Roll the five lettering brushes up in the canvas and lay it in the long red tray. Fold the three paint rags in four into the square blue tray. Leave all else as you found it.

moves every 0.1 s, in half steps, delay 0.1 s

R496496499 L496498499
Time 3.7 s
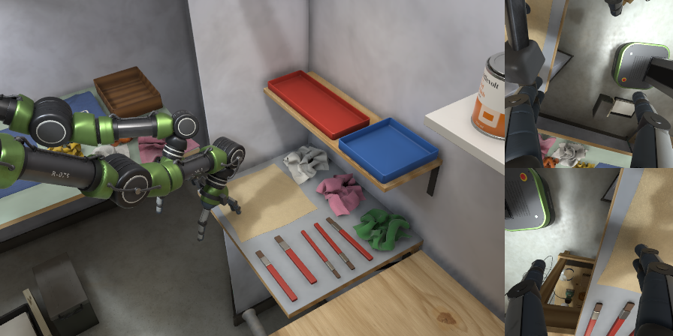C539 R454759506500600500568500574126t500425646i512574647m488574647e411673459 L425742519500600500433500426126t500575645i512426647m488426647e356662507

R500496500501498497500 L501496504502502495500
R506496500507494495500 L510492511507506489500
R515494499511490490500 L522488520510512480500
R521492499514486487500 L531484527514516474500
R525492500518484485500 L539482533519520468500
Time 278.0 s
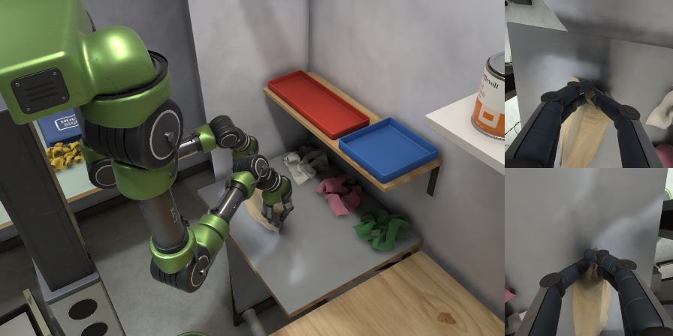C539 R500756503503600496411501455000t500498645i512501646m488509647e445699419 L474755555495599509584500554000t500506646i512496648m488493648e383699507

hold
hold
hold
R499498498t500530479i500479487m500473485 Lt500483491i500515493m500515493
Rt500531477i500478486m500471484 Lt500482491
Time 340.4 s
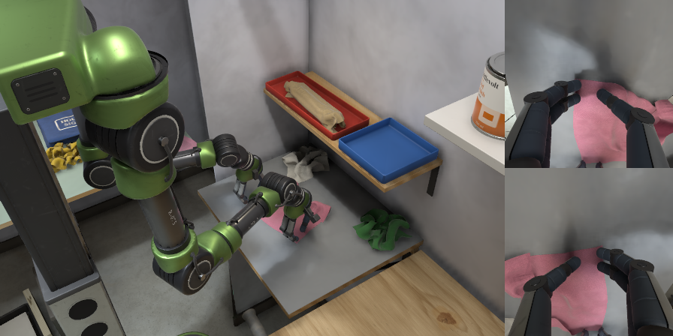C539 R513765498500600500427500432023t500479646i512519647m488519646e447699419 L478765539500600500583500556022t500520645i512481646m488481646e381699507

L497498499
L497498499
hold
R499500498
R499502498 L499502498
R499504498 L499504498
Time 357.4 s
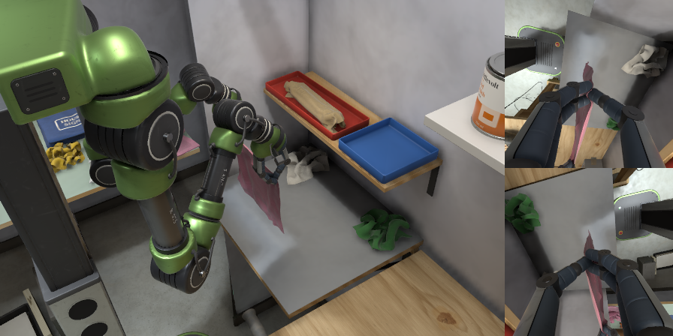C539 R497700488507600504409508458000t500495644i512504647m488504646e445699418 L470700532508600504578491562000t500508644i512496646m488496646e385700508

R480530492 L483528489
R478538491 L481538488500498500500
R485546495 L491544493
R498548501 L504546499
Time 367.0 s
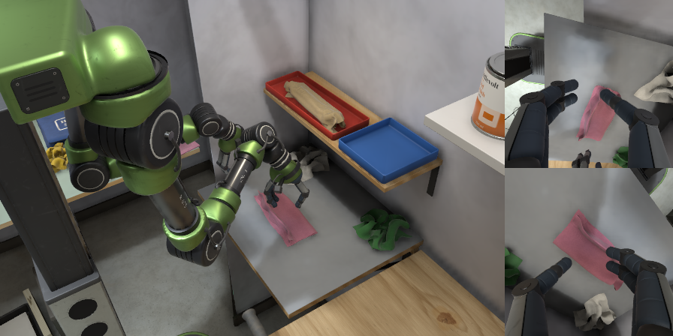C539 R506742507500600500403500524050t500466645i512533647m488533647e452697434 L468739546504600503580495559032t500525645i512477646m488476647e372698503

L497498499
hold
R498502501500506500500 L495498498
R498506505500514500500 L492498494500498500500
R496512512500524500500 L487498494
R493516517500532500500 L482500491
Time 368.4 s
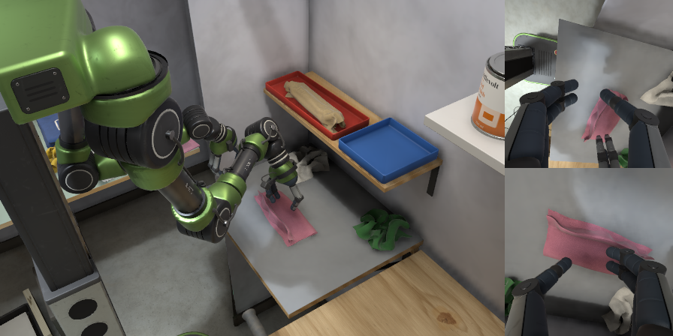C539 R504750516500600500427500568050t500466645i512533647m488533647e458691449 L461739543504600503579495561032t500525645i512477646m488476647e364697500

R493526524500546500500 L477498489
R493532524500544500500 L477498489500498500500
R494540519500536500500 L475498490
R496550512500524500500 L477498489500498500500
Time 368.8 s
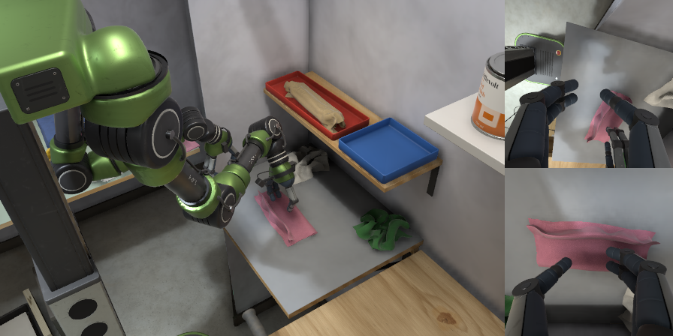C539 R503754520500600500446500584050t500466645i512533647m488533647e461687457 L457739542504600503578495562032t500525645i512477646m488476647e360695499

R497552503 L480498490
R497546499500506500500 L484500491500498500500
R499532498 L489500493
R499518498
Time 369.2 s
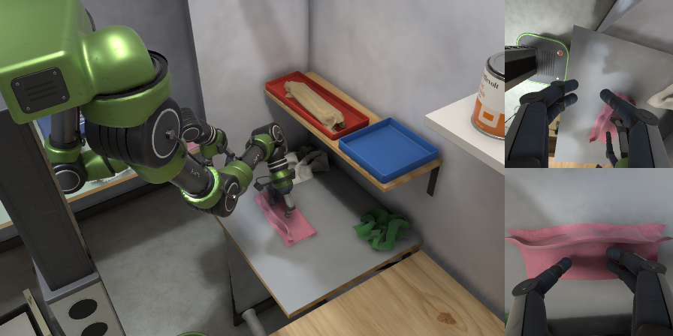C539 R502762521500600500453500588050t500466645i512533647m488533647e462685460 L454739541504600503578495563032t500525645i512477646m488476647e358694498

hold
hold
hold
hold
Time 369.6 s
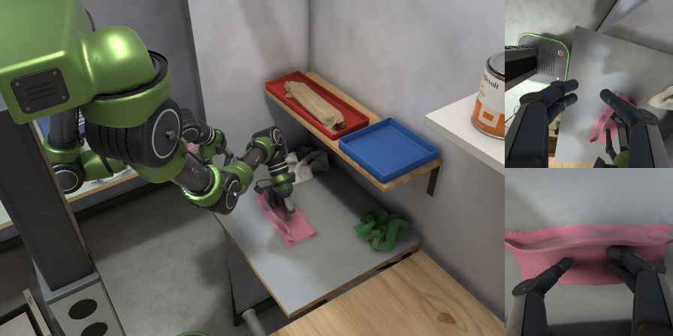C539 R502764521500600500454500589050t500466645i512533647m488533647e462685460 L454739540504600503578495563032t500525645i512477646m488476647e357694497

hold
L499498496
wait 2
R499500498
R499502498
R499504498
R499506498
R499506498
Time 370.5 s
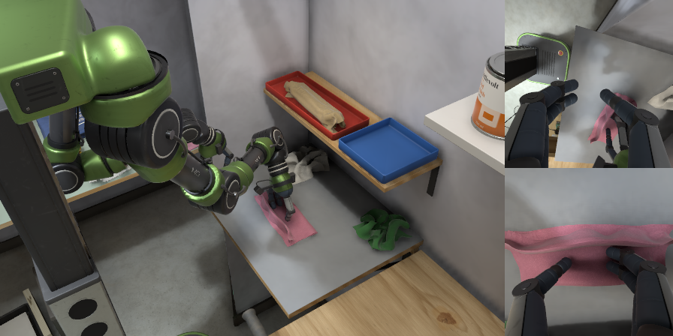C539 R502765521500600500454500589050t500466645i512533647m488533647e462684461 L454739540504600503578495563032t500525645i512477646m488476647e357694498

R499506498
R499504498
hold
hold
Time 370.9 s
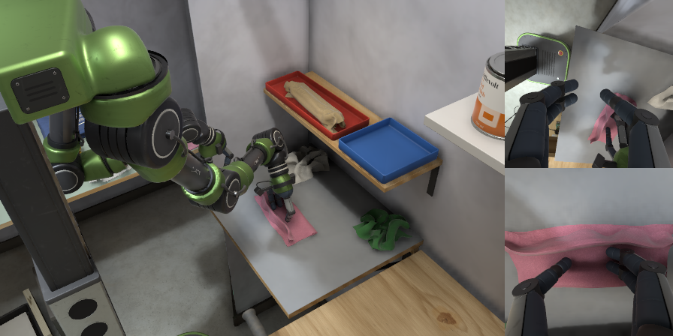C539 R502766522500600500454500589050t500466645i512533647m488533646e462684461 L454739540504600503578495563032t500525645i512477646m488476647e357694498

hold
Rt500501500i500499500
R499502496t500505500i500495500m500495500
hold
R499504496t500505500i500495500
Rt500505500i500495500m500495500
Rt500505500i500495500m500495500
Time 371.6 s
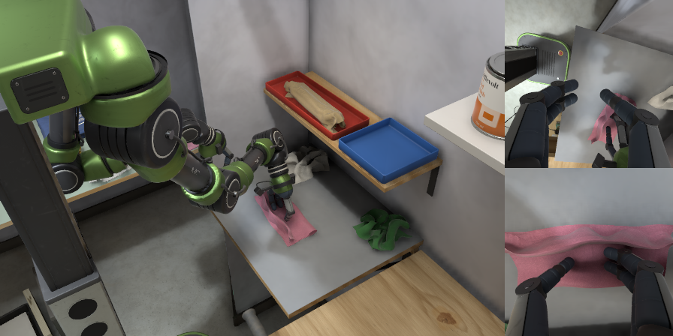C539 R502766522500600500454500589041t500471646i512529646m488529646e462684461 L454739540504600503578495563032t500525645i512477646m488476647e357694498

Rt500505500i500495500
Rt500505500i500495500m500495500
Rt500505500i500495500
Rt500505500m500496500
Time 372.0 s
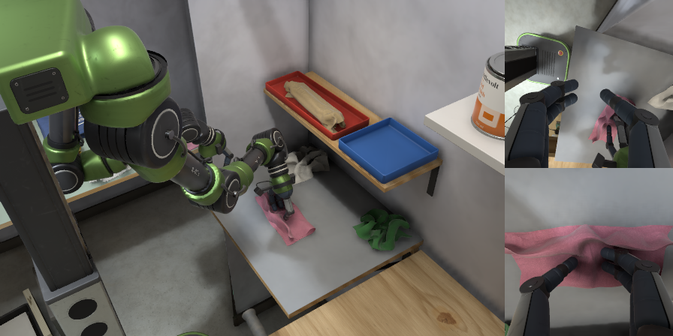C539 R502766522500600500454500589031t500476646i512524646m488525646e462684461 L454739540504600503578495563032t500525645i512477646m488476647e357694498

Rt500505500i500496500m500496500
Rt500505500i500496500m500496500
Rt500505500i500496501m500496501
Rt500505500i500496501m500496501
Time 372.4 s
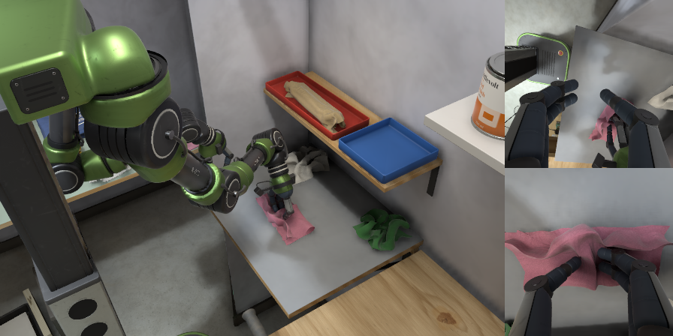C539 R502766522500600500454500589021t500482646i512520646m488520646e462684461 L454739540504600503578495563032t500525645i512477646m488476647e357694498

Rt500505500i500495500m500496500
Rt500505500i500495500m500495500
Rt500506500i500495500m500495500
Rt500506500i500495500m500495500
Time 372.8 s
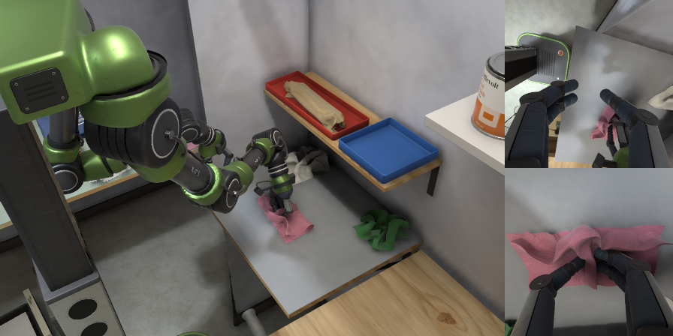C539 R502766522500600500454500589011t500487646i512515647m488516647e462684461 L454739540504600503578495563032t500525645i512477646m488476647e357694498

Rt500506500i500495500m500495500
Rt500506500i500495500m500495500
Rt500506500i500494500m500495500
Rt500502499m500494500
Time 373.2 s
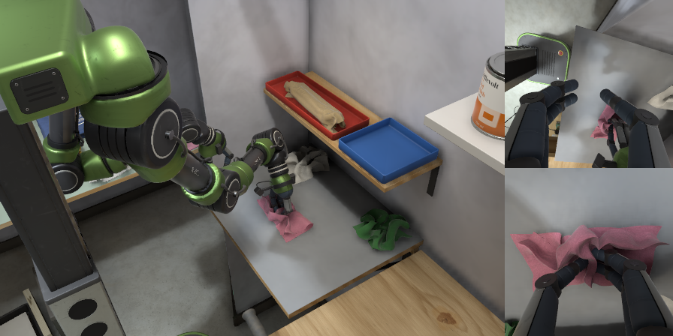C539 R503765522500600500454500589003t500492647i512512647m488511647e462684461 L454739540504600503578495563032t500525645i512477646m488476647e357694498

Ri500498499m500494499
R499504496m500493499
Rt500504499i500497499m500498499
Rt500512495i500491497m500493497
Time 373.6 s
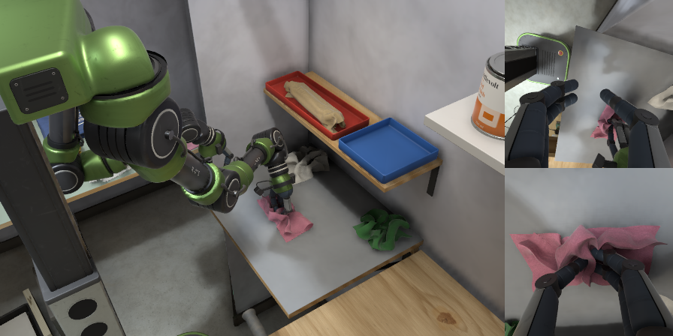C539 R502765522500600500454500589002t500491647i512511647m488508647e462684461 L454739540504600503578495563032t500525645i512477646m488476647e357694498

Rt500519490i500485494m500487494
R499504496t500524486i500481491m500482491
Rt500523487
Ri500482492
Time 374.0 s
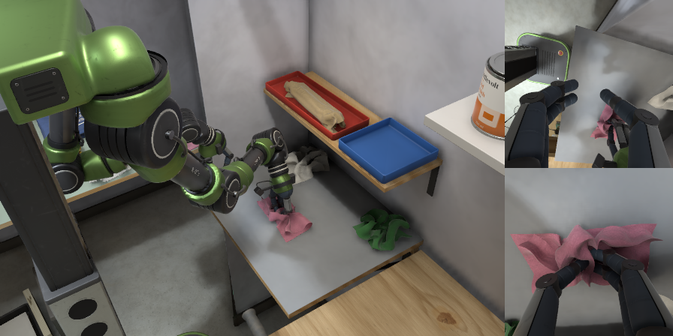C539 R502766522500600500454500589000t500493646i512510647m488508647e462684461 L454739540504600503578495563032t500525645i512477646m488476647e357694498

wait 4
R499506496
hold
R499504496
hold
hold
hold
R499490496
R499482496
R501466496
R499454496
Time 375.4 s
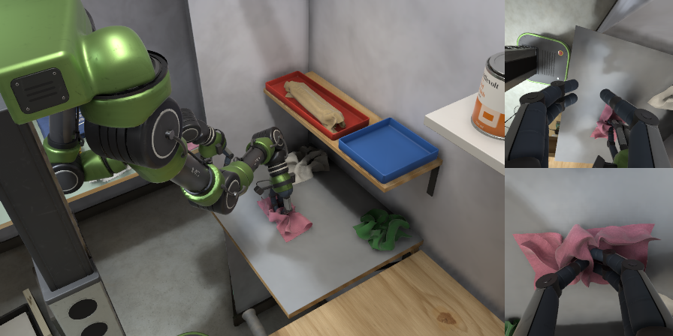C539 R502763522500600500454500589000t500493646i512510647m488508647e462685460 L454739540504600503578495563032t500525645i512477646m488476647e357694498

R499446496500498500500
R499444496
R501442496503498501500
R502444493505498502500
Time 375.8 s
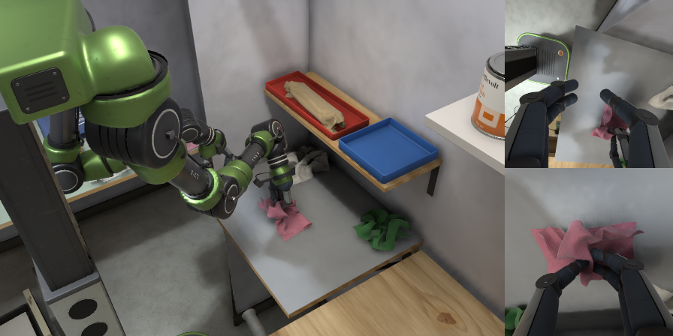C539 R502755521500600500453500588000t500493646i512510647m488508647e461686458 L454739540504600503578495563032t500525645i512477646m488476647e357694498

R505448490509498501500
R505458490509498501500
R504474492
hold
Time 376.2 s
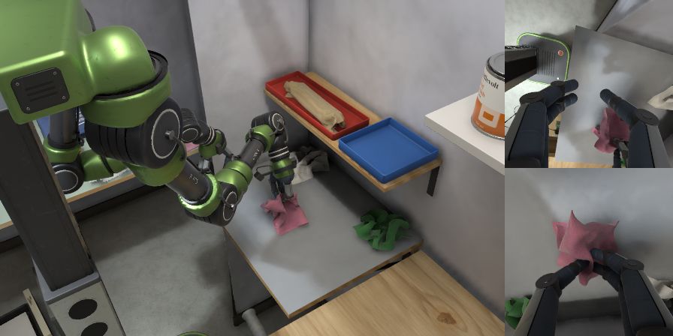C539 R503748520499600504452496588000t500493646i512510647m488508647e460688454 L454739540504600503578495563032t500525645i512477646m488476647e357694498

hold
hold
hold
hold
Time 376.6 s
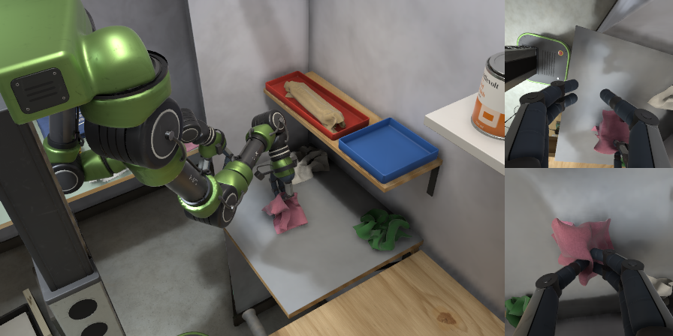C539 R503747520499600504452496588000t500493646i512510647m488508647e461688454 L454739540504600503578495563032t500525645i512477646m488476647e357694498

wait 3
R501490496506496500500
R503482490513490502500
R504470486522486501500
R505462483524484502500
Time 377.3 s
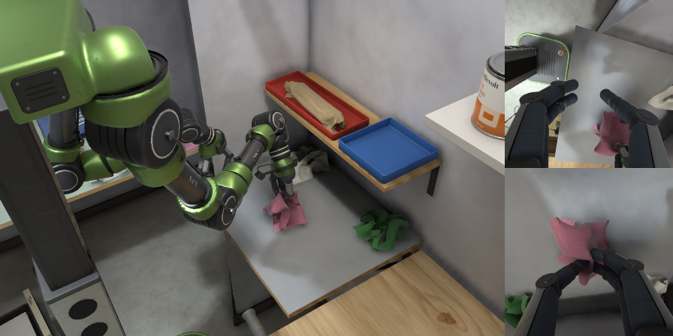C539 R504745520498599510448491585000t500493646i512510647m488508647e460690451 L454739541504600503578495563032t500525645i512477646m488476647e357694498

R505456483523484500500
R505454485520486502500
R505454485515490501500
R506454487513492502500
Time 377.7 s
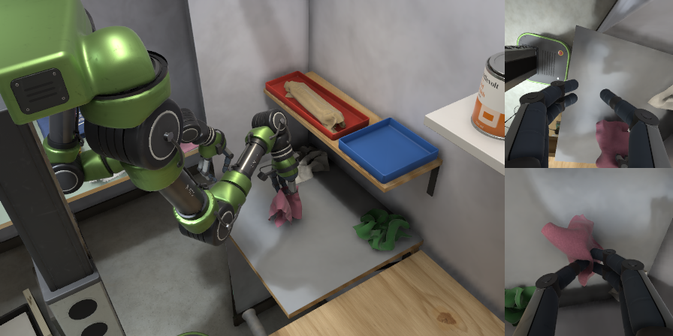C539 R505738518496598521442480579000t500493646i512510647m488508647e458693444 L454739540504600503578495563032t500525645i512477646m488476647e357694498

R506456487511494502500
R504458488510494503500
R502464489507496502500
R501472491504496501500
